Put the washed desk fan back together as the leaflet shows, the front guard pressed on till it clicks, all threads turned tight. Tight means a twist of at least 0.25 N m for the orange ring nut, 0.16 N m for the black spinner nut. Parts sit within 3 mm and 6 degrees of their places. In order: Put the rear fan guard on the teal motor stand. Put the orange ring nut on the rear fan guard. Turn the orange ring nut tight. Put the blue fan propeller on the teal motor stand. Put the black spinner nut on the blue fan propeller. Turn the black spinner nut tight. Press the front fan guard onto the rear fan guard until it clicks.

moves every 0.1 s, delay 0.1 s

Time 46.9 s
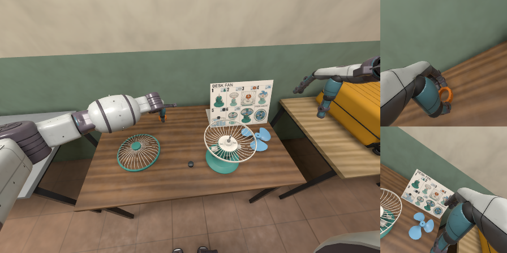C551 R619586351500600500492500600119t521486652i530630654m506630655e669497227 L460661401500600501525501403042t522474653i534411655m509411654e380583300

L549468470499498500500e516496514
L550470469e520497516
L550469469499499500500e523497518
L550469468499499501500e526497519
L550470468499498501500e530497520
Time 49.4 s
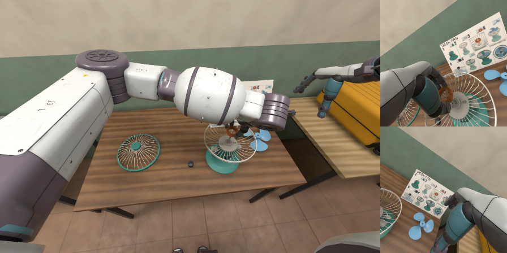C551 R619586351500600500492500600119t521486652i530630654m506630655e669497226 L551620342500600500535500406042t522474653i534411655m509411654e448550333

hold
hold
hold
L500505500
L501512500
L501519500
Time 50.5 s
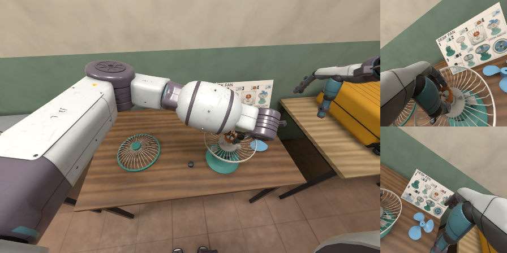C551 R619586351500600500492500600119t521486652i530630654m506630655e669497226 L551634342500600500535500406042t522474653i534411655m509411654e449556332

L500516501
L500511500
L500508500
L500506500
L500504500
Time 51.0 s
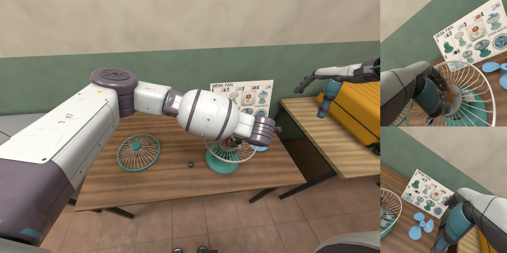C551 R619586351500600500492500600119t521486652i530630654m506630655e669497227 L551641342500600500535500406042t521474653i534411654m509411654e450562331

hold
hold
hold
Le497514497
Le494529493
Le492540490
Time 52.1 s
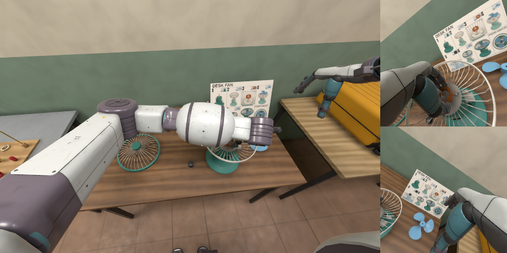C551 R619586352500600500492500600119t521486652i530630654m506630655e669497227 L551641342500600500535500406042t521474653i534411654m509411654e446586324

Lt503483497m500508498e500538482
Le502537481
Le503536480
Le504534479
Le503525484
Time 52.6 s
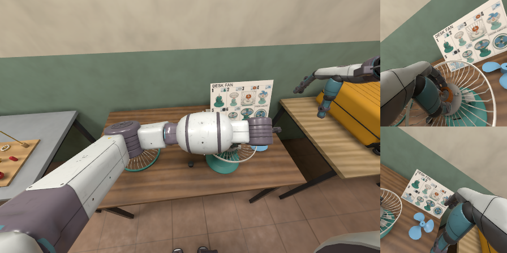C551 R619586351500600500492500600119t521486652i530630654m506630655e669497227 L551641342500600500535500406042t522474653i534411654m509411654e447600317

hold
hold
L500502500
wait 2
L500502500500510500500
L500502500500522500500
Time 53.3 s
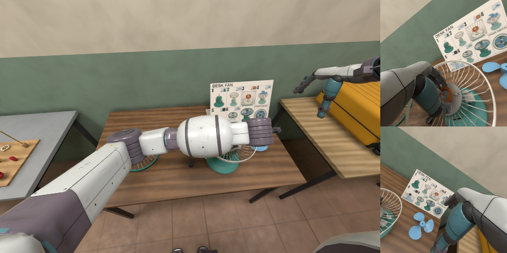C551 R619586351500600500492500600119t521486652i530630654m506630655e669497227 L551641342500600500535500406042t522474653i534411654m509411654e448607313

L500502500500537500500e459480508
L500502500500549500500
L500502500500557500500e441468508
L499502500500558500500
L499502500499555499500e453466505
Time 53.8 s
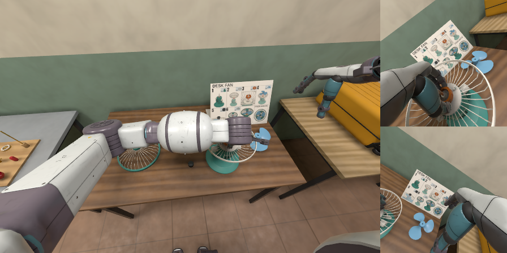C551 R619586352500600500492500600119t521486652i530630654m506630655e669497227 L551641342499600501471500404042t522474653i534411654m509411654e429596317

L499502500499552499500
L500502500498547499500
L500502500498542499500
L500502500498538499500e495464511
L500502500499536499500e501465512
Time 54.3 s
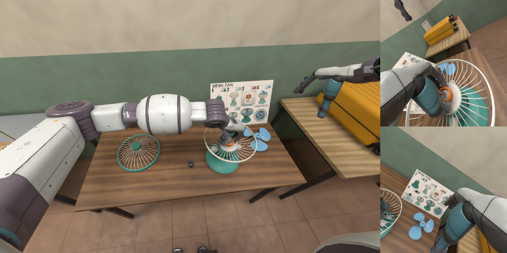C551 R619586351500600500492500600119t521486652i530630654m506630655e669497227 L551641342498600501408499460042t522474653i534411654m509411654e414579320

L499502501499535499500
L500502500499535500500
L500502500499536500500
L500502500499539500500e524523500
L500502500499543500500t500483497
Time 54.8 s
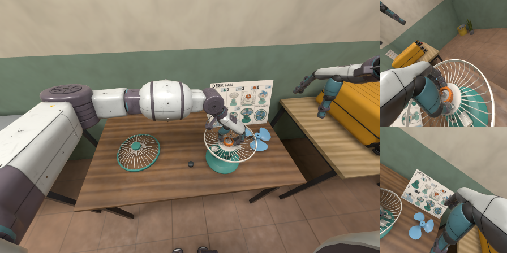C551 R619586351500600500492500600119t521486652i530630654m506630655e669497227 L551641342500600501402500520042t523474653i534411654m509411654e418570325

L500502500499547501500
L500502500500553502500
L501502499500557502500
L501502499500560502500e565489510
L501502499500559502500
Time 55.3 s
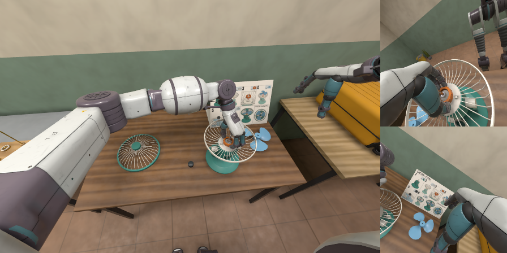C551 R619586351500600500492500600119t521486652i530630654m506630655e669497227 L551641342502600501449500586042t522474653i534411654m509411654e438576327

L500502499500553502500e557483505
L500502499500544502500
L500501499501532502500
L500501499501521502500
L500501499500511502500
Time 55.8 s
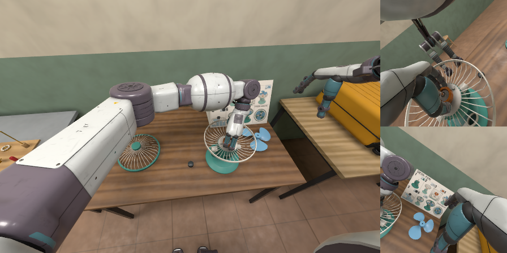C551 R619586352500600500492500600119t521486652i530630654m506630655e669498227 L551641342502600500529500596042t522474653i534412654m509412654e461570329

hold
hold
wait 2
L501502499t500489498i499505499m500505499
L503502499500498500500t500497500i500501500m500501500
L503501500500490500500t500501500i500499500m500499500e496501500
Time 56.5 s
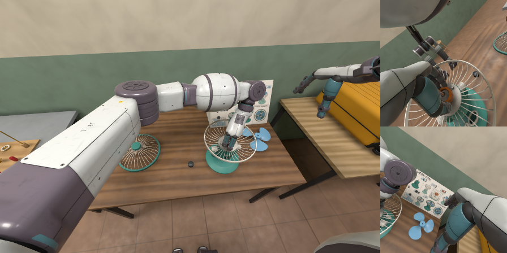C551 R619586352500600500492500600119t521486652i530630654m506630655e669497227 L551641342500600500538500593043t522475653i534412654m509412654e464569329

L503501500500479500500
L501501501500464500500t500501500m500499500e470510500
L500501501500452499500i499500500m500499500
L498500502500444499500t500504500i500497500m500496500e443515496
L498499501499441498500t500505500i500494500m500494500
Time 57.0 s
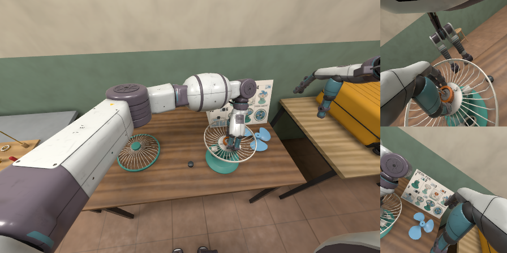C551 R619586351500600500492500600119t521486652i530630654m506630655e668497226 L552642342499600501494499600047t522477653i534409654m509410654e454572329

L498499501499442498500t500504500e437509491
L499500501500444498500t500501500i500498500
L500499501500450498500
L499499500500456497500e456497491
L499500499500459497500
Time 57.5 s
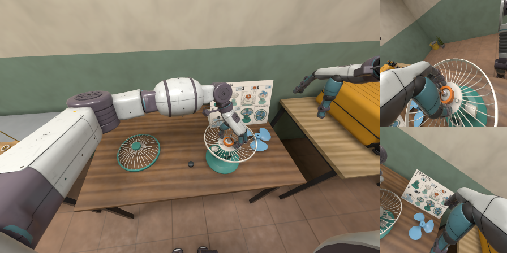C551 R619586352500600500492500600119t521486652i530630654m506630655e669497226 L552642342498600500414498552057t522481653i534404654m509404655e427576325

L499499499501460498500e470508489
L499500498500461498500e478534481
L499501498500461498500e486555473
L499500500501459499500e494552474
L500500500501458500500
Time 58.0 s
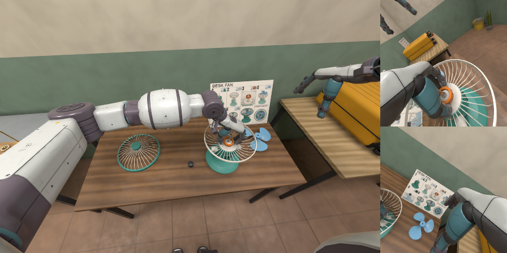C551 R619586351500600500492500600119t521486652i530630654m506630655e669497226 L551642342500600498402500478056t522481653i534404654m509404655e414590316

L500499500502456500500
L500500500502452500500
L501500499501447501500
L501500499501443501500e547534491
L501499499501441501500e557528494
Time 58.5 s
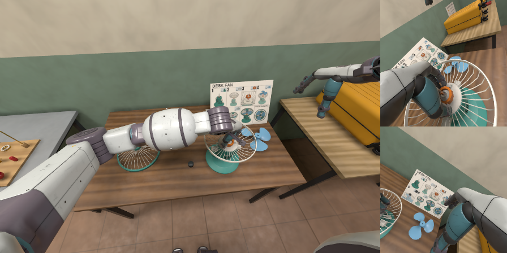C551 R619586352500600500492500600119t521486652i530630654m506630655e669497227 L551642342501600498442499419056t522481653i534404654m509404655e421604310

L500500499502445502500e557518498
L501500499501452503500
L501499499501466503500e542509497
L502500498501479502500e524489510
L500499500501487502500e507462528
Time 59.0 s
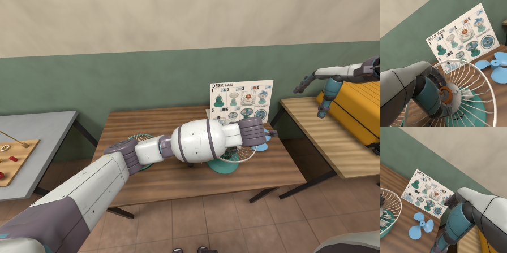C551 R619586351500600500492500600119t521486652i530630654m506630655e669497227 L551641342502600499523498403056t522481653i534404654m509404655e445615306

L499499501e501463526
L498500501500497501500e500481513
hold
L500499500
hold
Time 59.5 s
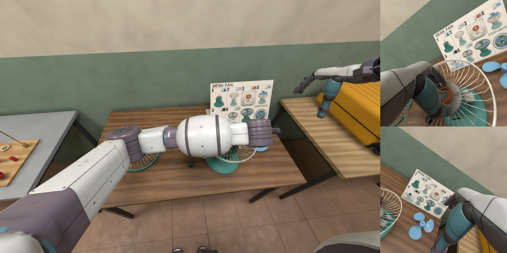C551 R619586351500600500492500600119t521486652i530630654m506630655e669497226 L551642342501600500535500406056t522481653i534404654m509404655e447604314

hold
hold
Lt500497500i500502500m500502500
L499500500t500493500i500505500m500506500
L499499500500501501500t499490500i500509500m500509500
L499499500500503501500t499495500i500505500m500505500
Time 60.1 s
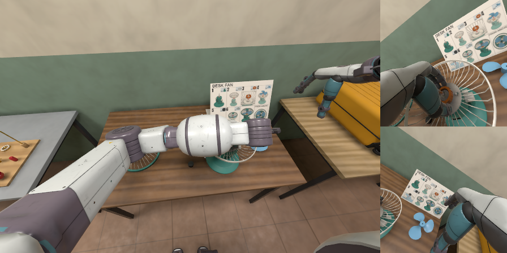C551 R619586351500600500492500600119t521486652i530630654m506630655e669497226 L551641342500600500535500406051t522478654i534406654m509406655e447604314

L500499501500510501500t499500500i499500500m500501500
L500500501500520500500t500495499i499501500m500502499
L499500501500536500500t500490498i500504499m500504498e460480508
L499500501499548500500t501486497i500506499m500505498
L498499501499556499500t500488498e441467507
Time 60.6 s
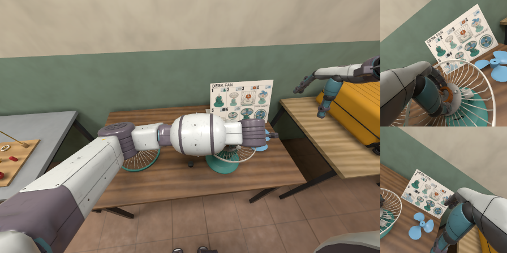C551 R619586351500600500492500600119t521486652i530630654m506630655e669497227 L551641342498600500500500400044t523475653i534410654m509411654e434597317

L499499502499558498500t499487498i499505499m500506499
L499499502500556498500e452464504
L499499502499551498500t499488498
L499499502499546499500
L500499502499541499500
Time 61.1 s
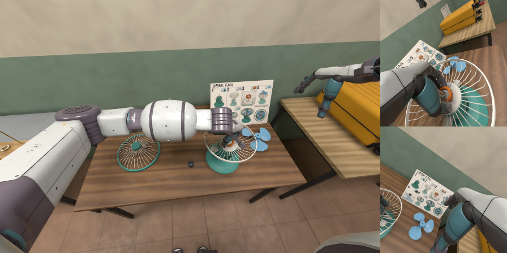C551 R619586351500600500492500600119t521486652i530630654m506630655e669497226 L551641342498600501424499435043t523474653i533411654m509411654e417583320

L500499502499537499500e496463510
L500499503498535499500e503463512
L500499503498534499500
L501499503499534499500
L501499502499534500500t497488497
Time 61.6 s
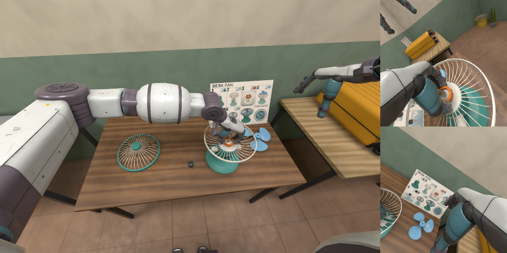C551 R619586351500600500492500600119t521486652i530630654m506630655e669497227 L551642342499600501400499494043t524474653i534410654m509411654e415567325

L502499502499536500500e522521500
L502499502499540500500e530539496
L502500501499544500500e538535498
L502500500500550501500
L502499500500556501500
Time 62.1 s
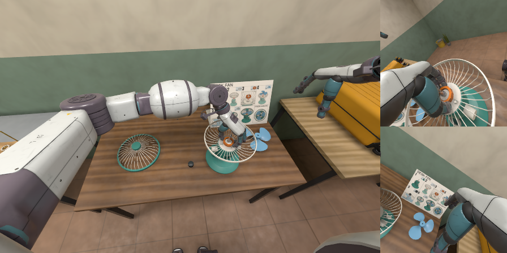C551 R619586351500600500492500600119t521486652i530630654m506630655e669497227 L551642342501600501417500556043t523474653i534410654m509411655e427578324

L503500500500560502500e566488511
L503500499500560502500
L502499499501555502500e559481506
L502499499500548502500
L502499499501536502500
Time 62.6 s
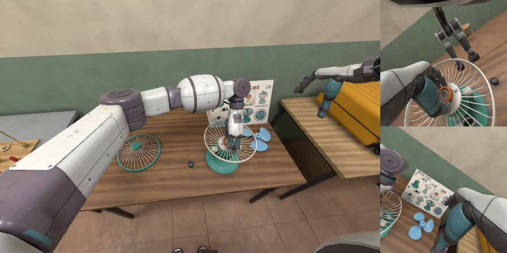C551 R619586351500600500492500600119t521486652i530630654m506630655e669497227 L551642342502600500508500600043t522474653i534410654m509411655e458573328

L502500499501524502500e523490502
L501499499501512501500
L501499499500505501500
hold
hold
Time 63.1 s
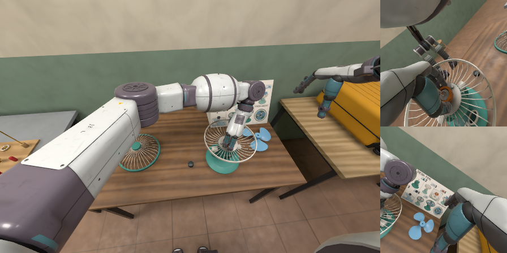C551 R619586351500600500492500600119t521486652i530630654m506630655e669497226 L551641342501600500537500593043t522474653i534410654m509411655e464570329

hold
L501499499501500501500t499494499i500503499m500503499
L501499498501498501500t500499500i500501500m500501500
L501499498501490500500t500501500i500499500m500499500
L501499499500479500500
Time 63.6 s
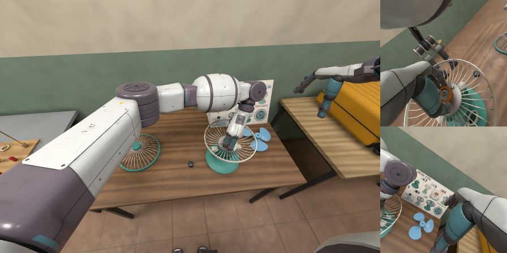C551 R619586351500600500492500600119t521486652i530630654m506630655e669497226 L551641341500600501533500594046t522476653i534409654m509411655e463571329

L500500501500464500500t500500499i500499500m500498500e471510499
L500500501500452499500i500498500m500498500
L498500502500444499500t501503500i500495500m500495500e444515495
L498500501499441498500t500504501i500495500m500495500
L498499502499442498500t500504501i500498500e437511490
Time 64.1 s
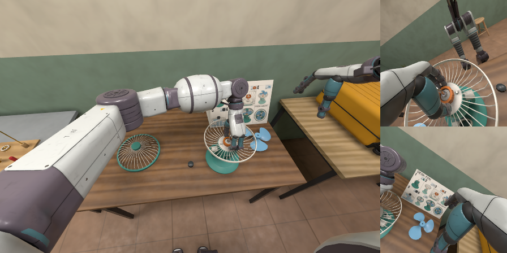C551 R619586351500600500492500600119t521486652i530630654m506630655e669497226 L552641342498600501455498589054t522479653i534404654m509405655e443577327

L498500500500444498500t499501500
L499498501500449498500
L499499500500455497500e456500490
L499500500500458497500
L499500499500459498500e471513487
